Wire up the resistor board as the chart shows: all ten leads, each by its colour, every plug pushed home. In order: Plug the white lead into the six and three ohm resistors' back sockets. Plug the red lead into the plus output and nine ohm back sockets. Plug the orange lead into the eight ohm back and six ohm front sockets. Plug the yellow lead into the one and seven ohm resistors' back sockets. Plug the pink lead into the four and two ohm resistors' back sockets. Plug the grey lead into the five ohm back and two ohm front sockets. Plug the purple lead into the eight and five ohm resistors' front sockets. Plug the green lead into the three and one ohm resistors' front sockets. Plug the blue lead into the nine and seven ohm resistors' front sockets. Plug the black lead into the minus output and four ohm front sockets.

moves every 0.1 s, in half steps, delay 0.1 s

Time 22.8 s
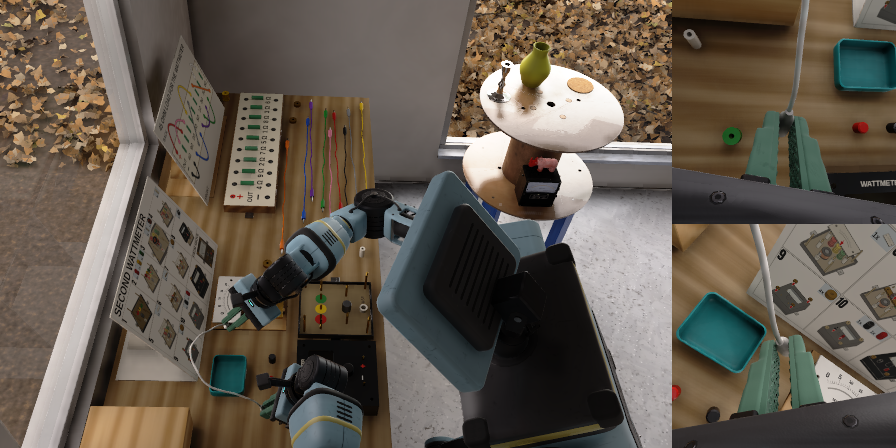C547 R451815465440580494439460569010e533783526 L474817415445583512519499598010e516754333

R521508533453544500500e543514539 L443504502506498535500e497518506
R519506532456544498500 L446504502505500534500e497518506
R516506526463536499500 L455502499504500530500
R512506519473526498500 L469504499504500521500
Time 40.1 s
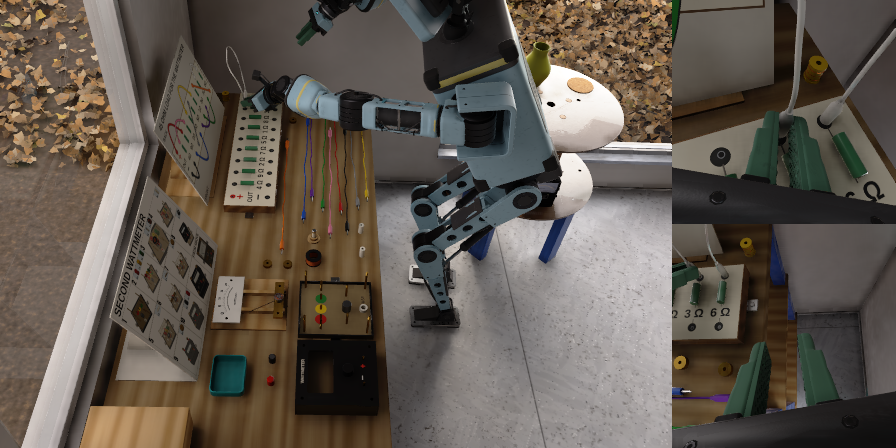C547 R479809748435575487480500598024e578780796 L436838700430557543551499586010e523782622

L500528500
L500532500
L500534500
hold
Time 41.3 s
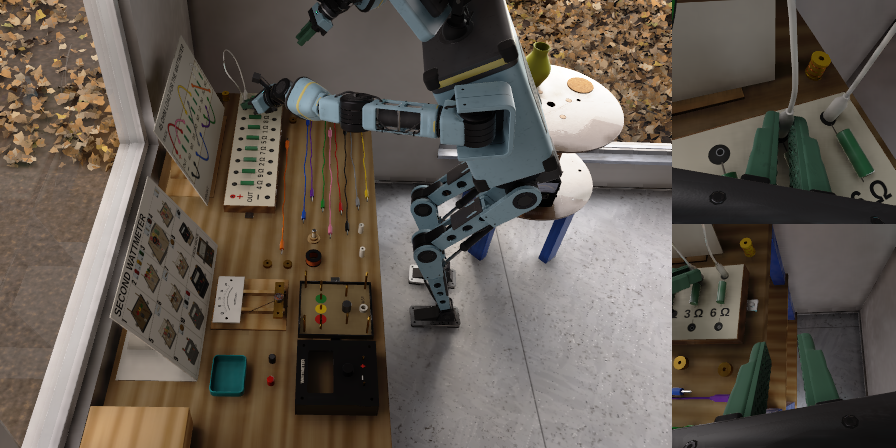C547 R478809748435575487480500598024e578780796 L436840700430557543551499586010e524783623

hold
L500500500500500500510
L500500500500500500509
hold
hold
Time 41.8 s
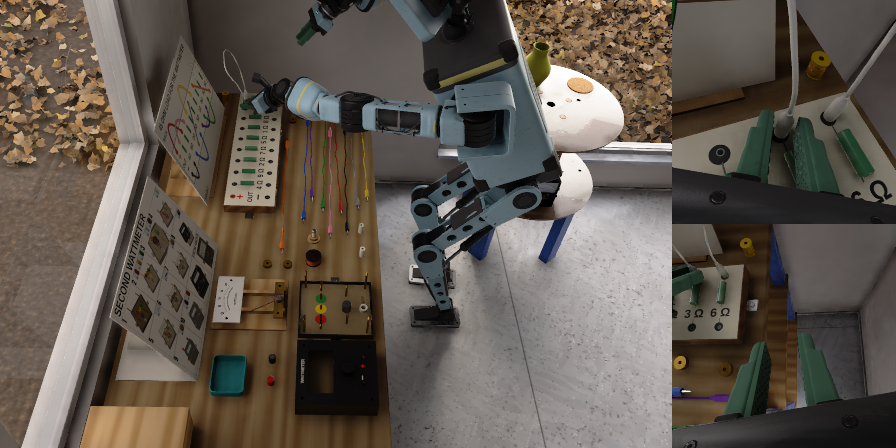C547 R478809748435575487480500598024e578780796 L436840700430557543551499586019e524784623

L504498499499500499500
R501496499501498499500 L517490483494502497500
R504490496 L532480464492504494500e469452430
R507490490 L545478440485508490500e468432412
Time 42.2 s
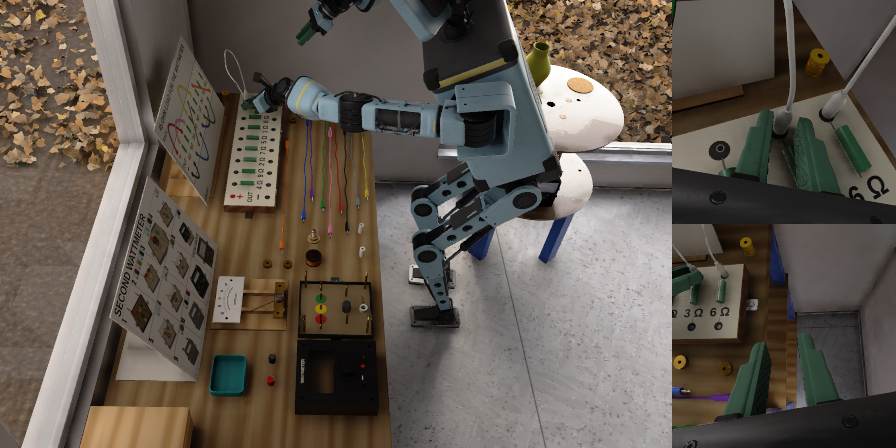C547 R479809748436576487480500598024e578780796 L437839699431558542552500585019e522781620

R512496486503498497500 L560480415473514484500
R515502480504496496500 L569484392464520477500
R519506474509492495500 L572486381458524474500
R523510469511490492500 L575492376454524469500
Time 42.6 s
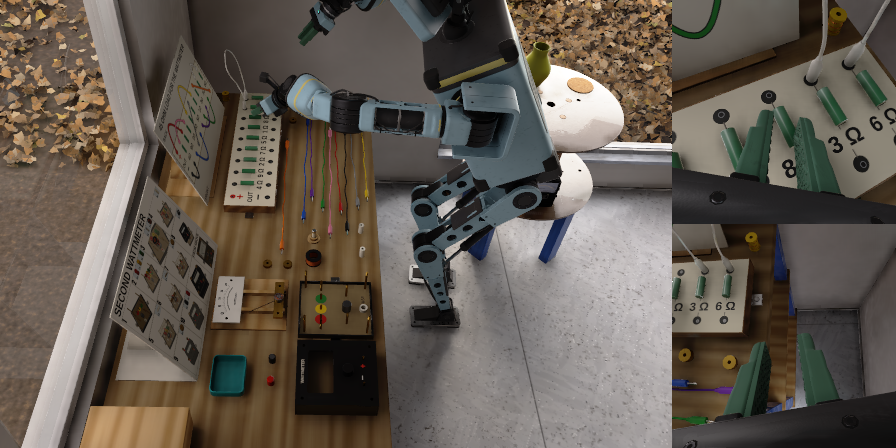C547 R481808745437577487478499598024e577779796 L448835682441572536560509580019e517766600

R525514465513488490500e478496491 L576494374451526469500e510434432
R526520461516484488500e472498488 L578496373450528468500
R529526458520480483500e462506481 L579496371448528466500
R532528453524476482500 L580498373447526465500
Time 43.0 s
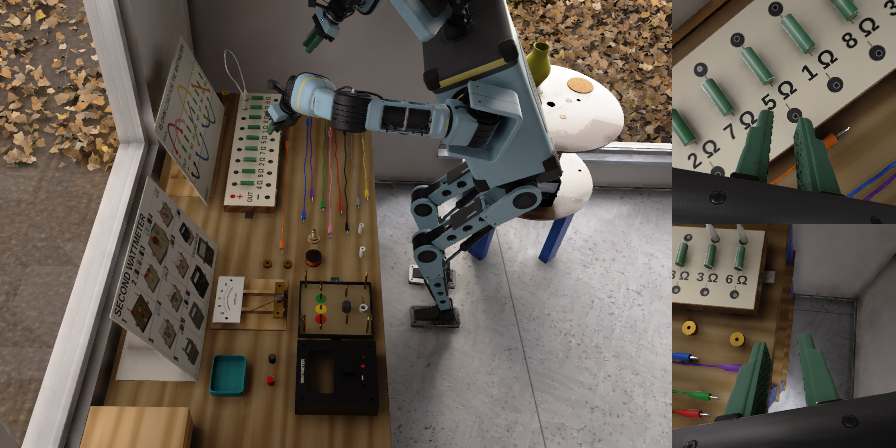C547 R486811737444582489468491594024e573779794 L464833655463591516576520562019e518752583

R536532446529472478500 L582498374446528466500
R538536441533468474500 L583500379446528466500
R541538436539464471500 L583500384448526466500
R541540436542460468500 L583500396451524469500
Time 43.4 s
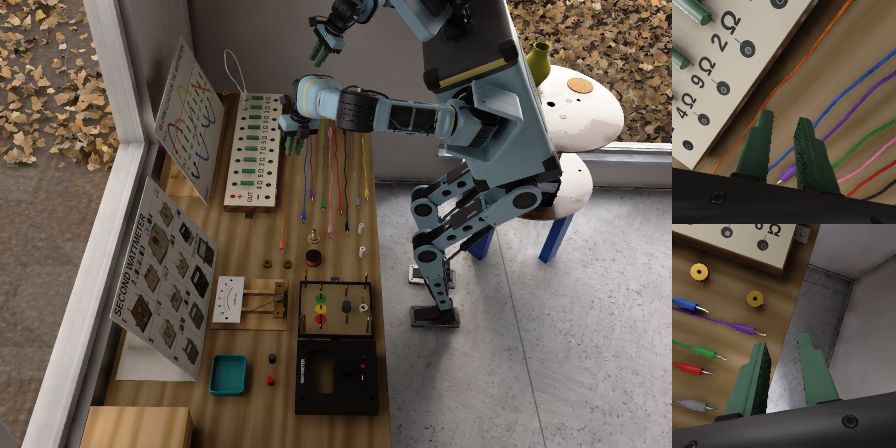C547 R494817726460592497448480583024e561782788 L481833628485598484591520537019e521745575

R539538437543460467500 L577502412457522472500e504496487
R538538441543460467500e420484422 L569504431464518477500e500508489
R535538444543458467500e422460419 L562506443469514480500e497518489
R532536447543460467500e427446412 L557508456473512484500e496526490
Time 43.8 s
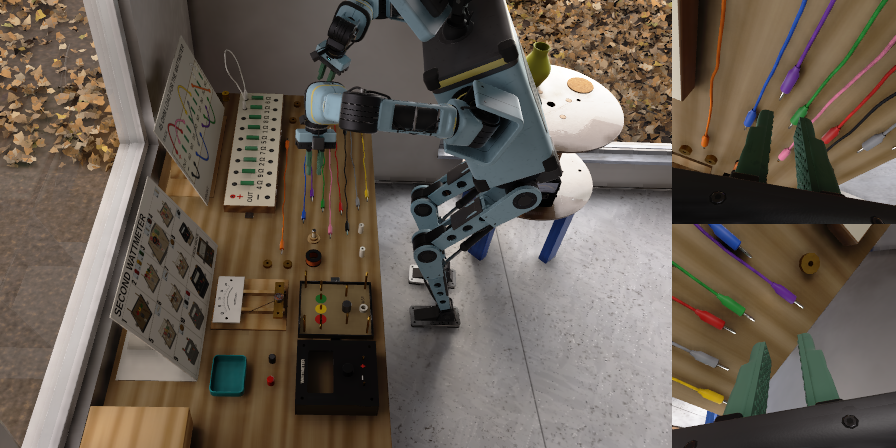C547 R502826713481596518420474555024e544782773 L497833609498590456598510517019e522743572

R529536450542460468500e433446401 L553514469479510487500
R529538452542460468500e440448391 L551518478482510490500
R526542458542460468500e450456384 L547522485486508491500
R522546465537462470500e463466386 L541528491489504494500
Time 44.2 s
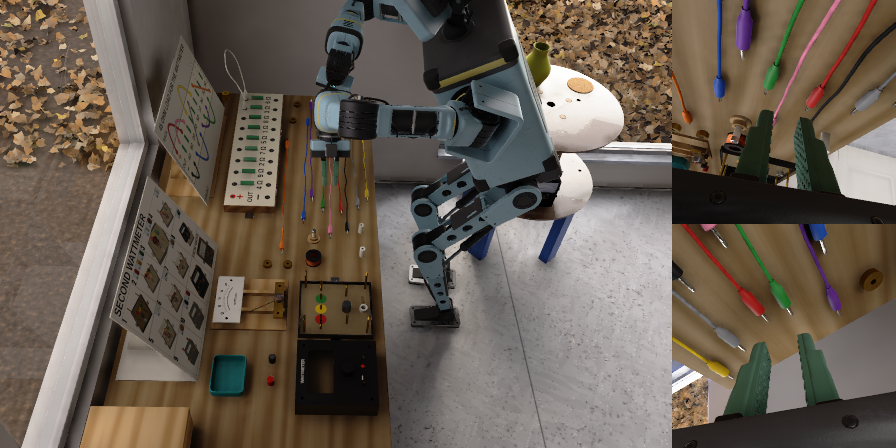C547 R508833702494589544403484520024e529771752 L509836601502581441600503507019e521748571

R515548478529472478500e476482406 L530538491
R509542492517482486500e488496439 L519536493499500499500
R504522499507492493500 L509520497
L501504501
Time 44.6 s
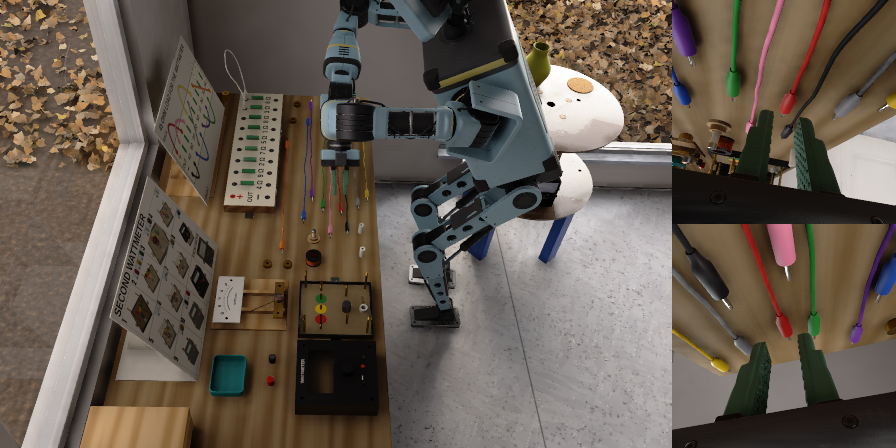C547 R512843697497578563400499496024e523767732 L515843599503578437600500505019e520752573

R500502500
hold
R500504503 L500504497
R498512510e499488493 L500512489499502499500
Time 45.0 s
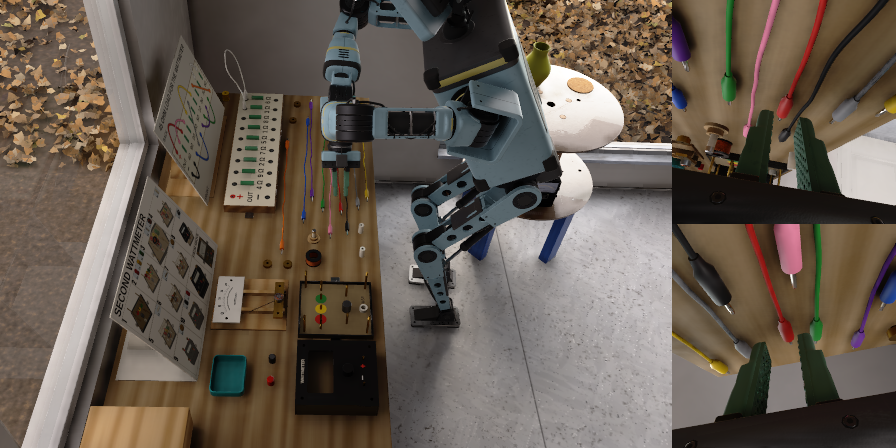C547 R512843697497578563400500495024e523767731 L516843599503578437600500505019e520752573

R495522515e499484496 L499522482e502530479
R494526520e500496503 L500528477e505540468
R495526518 L502528479
R497518511 L500518489
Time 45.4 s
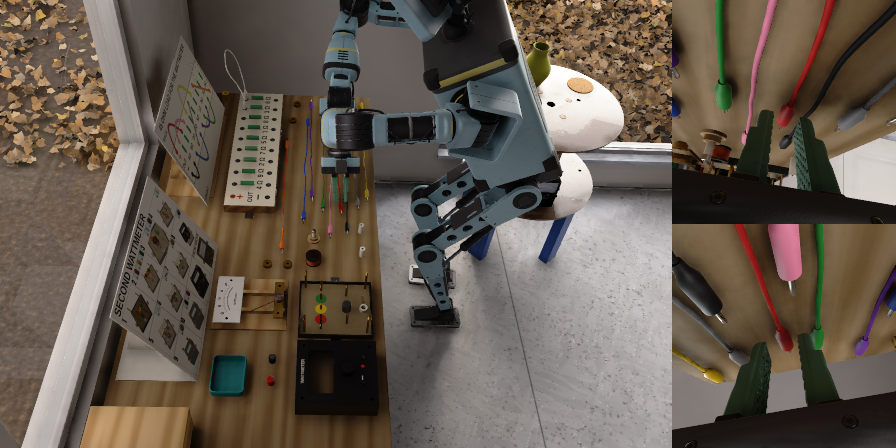C547 R511847700497578563400500496024e523765731 L516847596503578437600499504019e520758569

R501510504 L500510497
hold
hold
R500502500500500500476 L500502500500502500481
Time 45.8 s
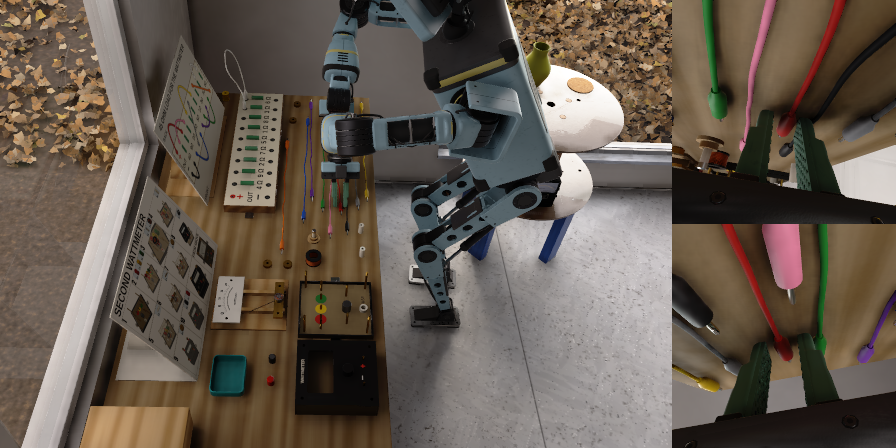C547 R511850701497578563400500496024e523766732 L516850595503578437600500504019e520759568

hold
hold
hold
R499490501 L500490500
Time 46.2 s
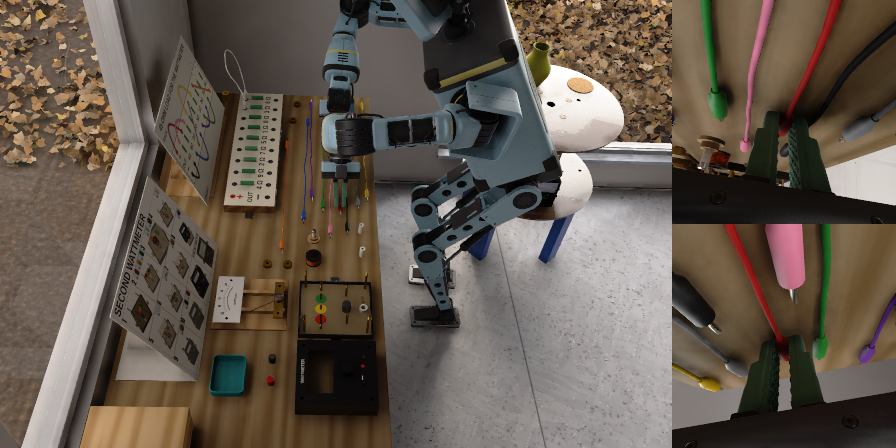C547 R511850701497578563400500496010e523766732 L516850595502577437600500503010e520759568

R499458501 L500460500
R496424496497504503500 L494426500504496504500
R486404483486512511500 L483404502514488512500
R472408468474522519500 L469408502525480520500
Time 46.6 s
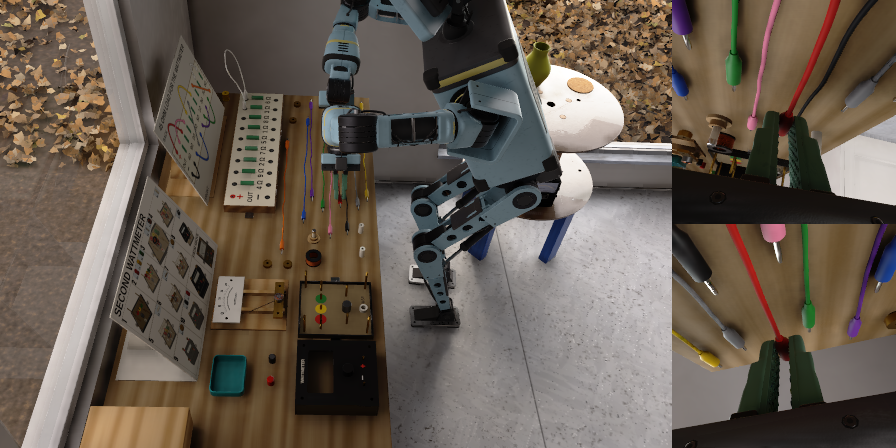C547 R510839701497579561400498498010e523761734 L515839595502579439600502505010e522754566

R460432455465530528500 L453432503535472528500
R453462448460536533500 L443460505539468532500e542476434
R449478447455538534500 L439476506542468535500
R447482445455536534500 L439482506543468536500
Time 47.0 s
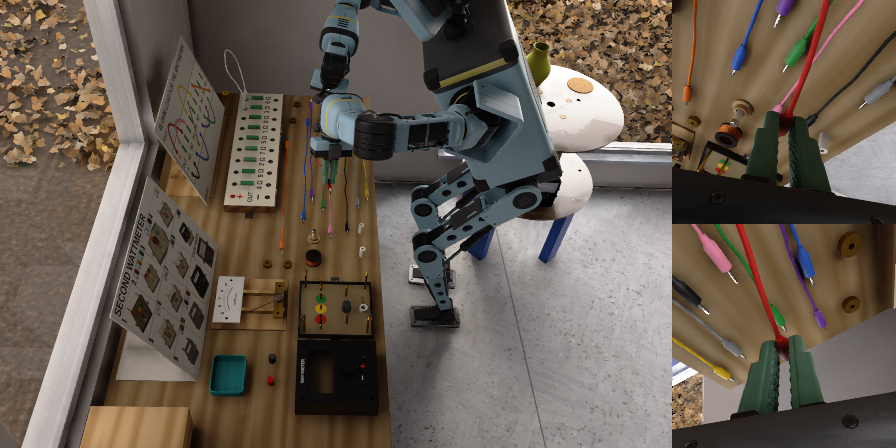C547 R501826691490591540405479524010e526753740 L504826596494592461594518529010e530745552

R449486447455536534500 L439484506543468536500
R449488447455536534500 L438488504542466535500
R447490448455538534500e503508511 L438490504540466536500
R446490449457536536500 L438490504542468538500
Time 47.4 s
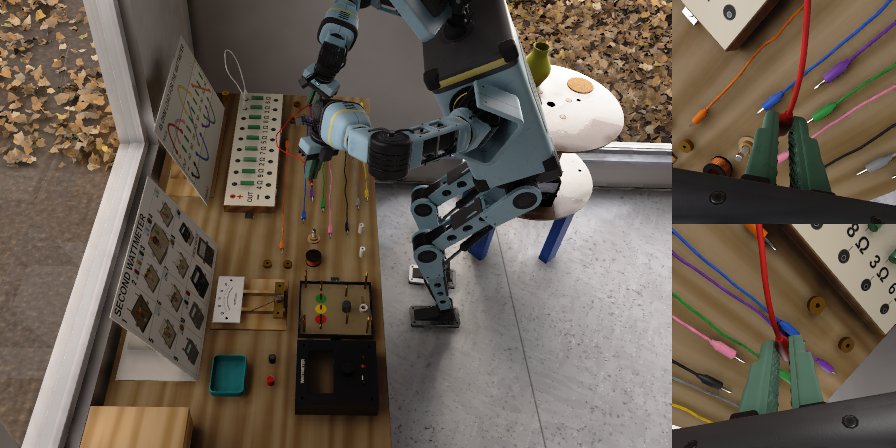C547 R490823679473595514423470557010e527755744 L491823597476596488577526558010e539747539

R446490449457536536500 L439488503543468536500
R446490449455536534500 L438488502542468535500e529526467
R446490449455538534500 L436490500540468536500e522524476
R446492452455538534500 L436490500542468538500
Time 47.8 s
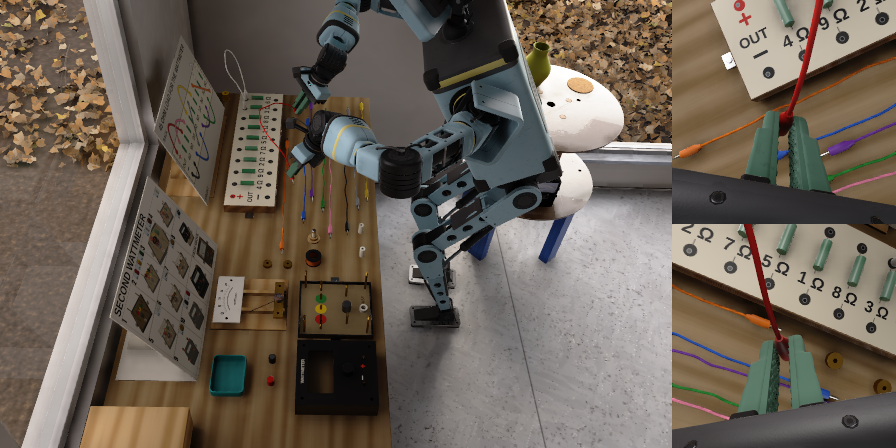C547 R478821669449586495451476583010e526759745 L478820598452587508553522582010e545753531

R447492454457536536500 L438490499543466536500
R451492458460534533500 L442490497540468533500
R462492467467526526500 L455492499531476526500
R474496478478518518500 L470494498519484517500
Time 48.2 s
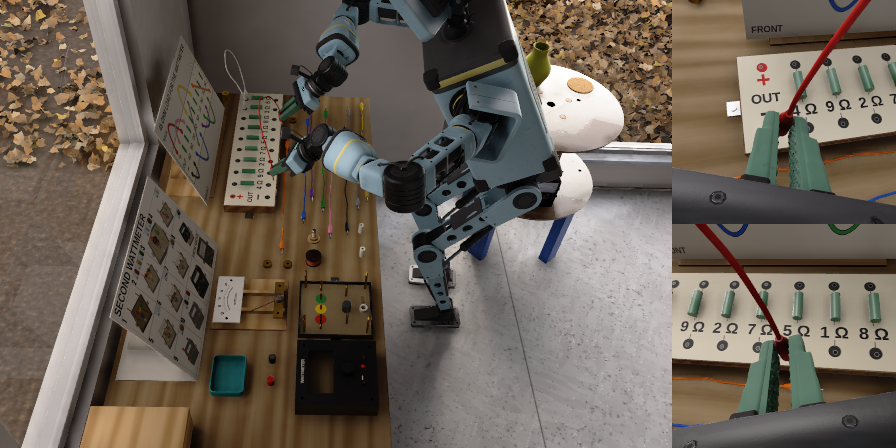C547 R467820659428568488478494597010e525768740 L465819598430569518529505596010e548761527

R487498490490510510500 L486498500510492510500
hold
hold
hold
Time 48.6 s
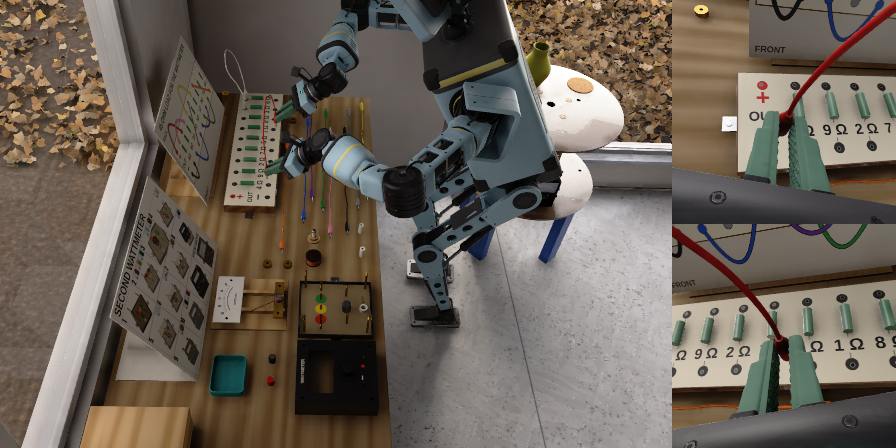C547 R465819657423562488485500599010e524772738 L462818598424563519524500597010e549764527

hold
B503500502
B511501509
L497500500 B521502517
B524502519
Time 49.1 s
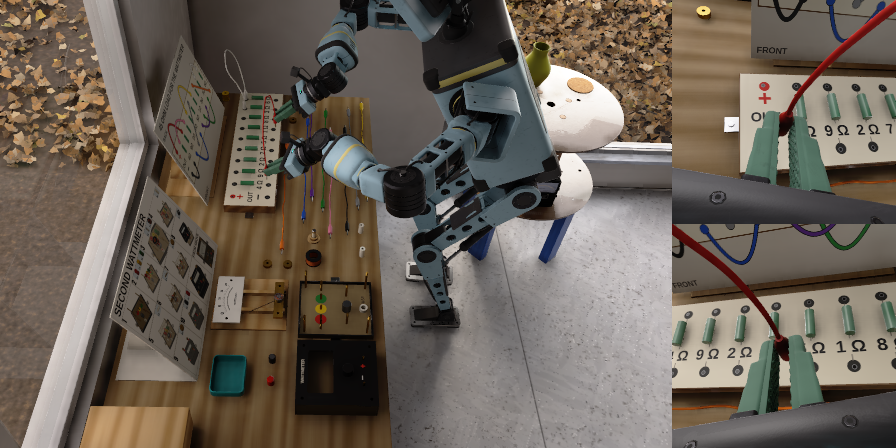C547 R464819656423562487484500599010e522772737 L462818596424563518523500597010e548764526

B516501512
hold
hold
hold
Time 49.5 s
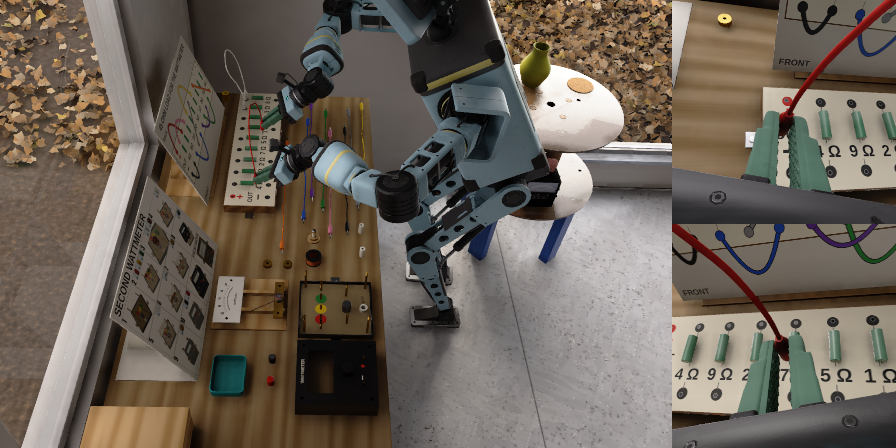C547 R455820649424563485480500598010e512772733 L456819590424563515520500598010e546764523

hold
hold
hold
hold
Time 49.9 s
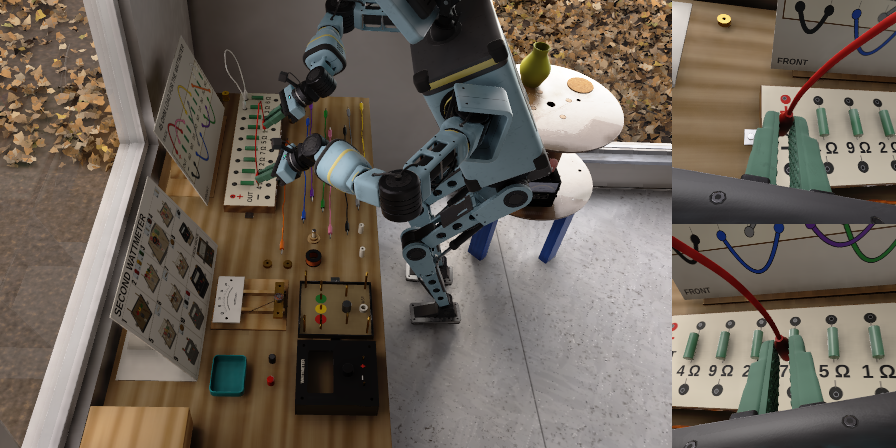C547 R456820650424563485480500598010e512772733 L457818590424563515520500598010e546764524

hold
hold
hold
R482484493 L477496508500506500500
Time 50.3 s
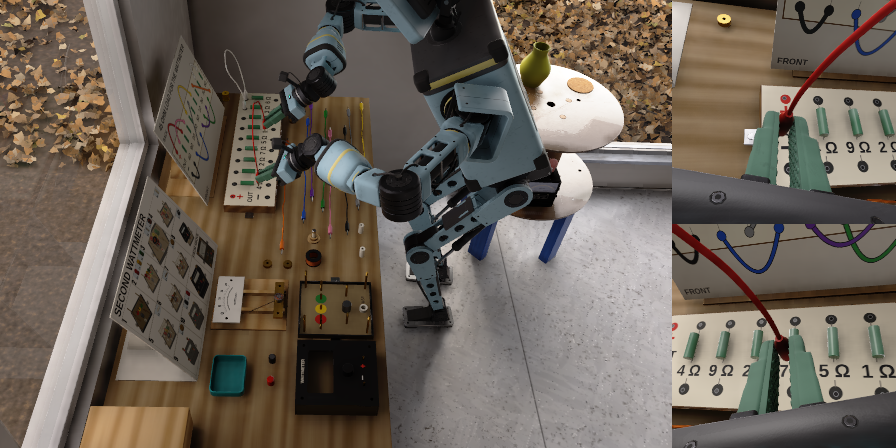C547 R457819650424563485480500598010e512772733 L457818590424563515520500598010e546764524

R461472482 L454498516500510500500
R441490473 L427534523500514500500
R433520473 L415572524500516500500e441524551
R445530481 L428578517500512500500e448524550
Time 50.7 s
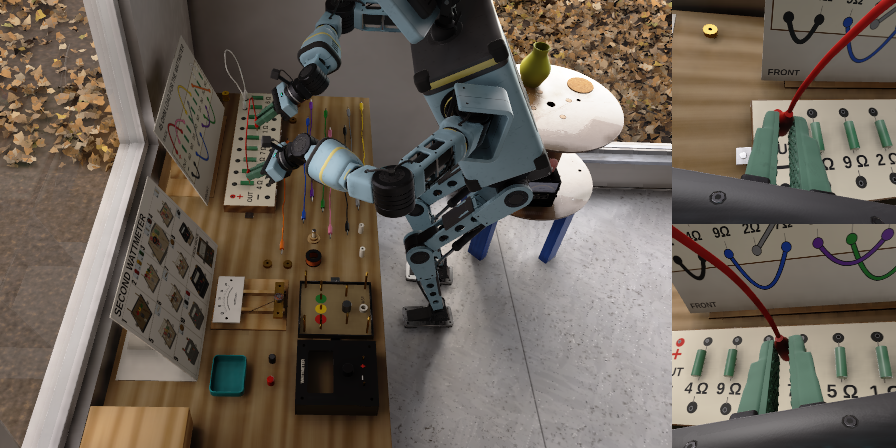C547 R449816646424563485480500598010e512770728 L448820594425563520526500597010e541765528

R466522491 L450560509500506500500e464524537
R486512497 L477534502
hold
hold
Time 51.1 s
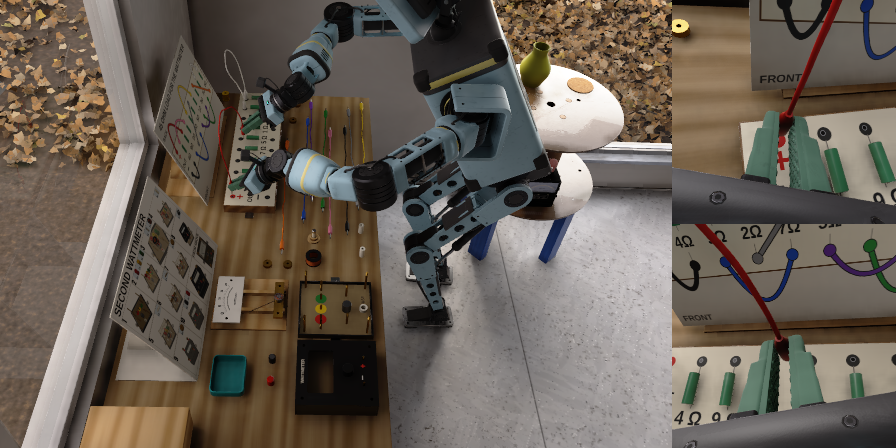C547 R441821644424563485480500598010e511773723 L437833596427563525532500595010e532770536

hold
hold
hold
L500500500
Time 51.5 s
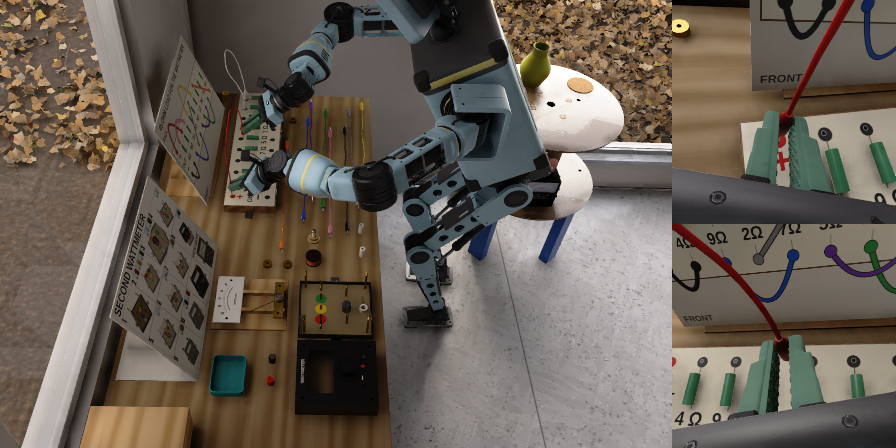C547 R441821644424563485480500598010e511773723 L436833596427563525532500595010e532770536

hold
L499506501
L499514501
L500520500
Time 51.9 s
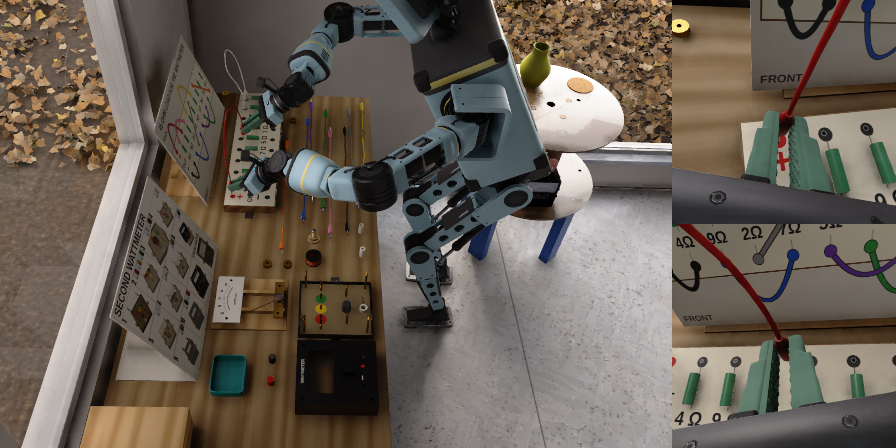C547 R441821644424563485480500598010e511773723 L436834596427563525532500595010e532770536

L500520500
L500520500
L500522500
L500526500
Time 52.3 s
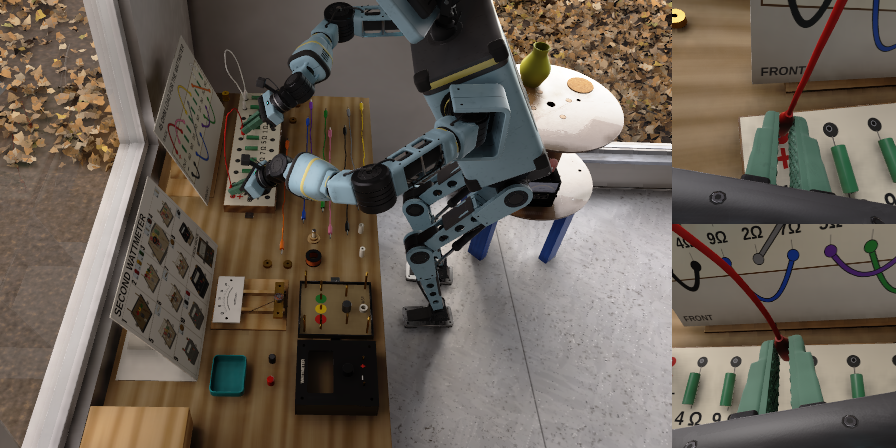C547 R441821644424563485480500598010e511773723 L436837596426563525532500595010e532773537

L500526500
L499532499
L499536499
L500532500
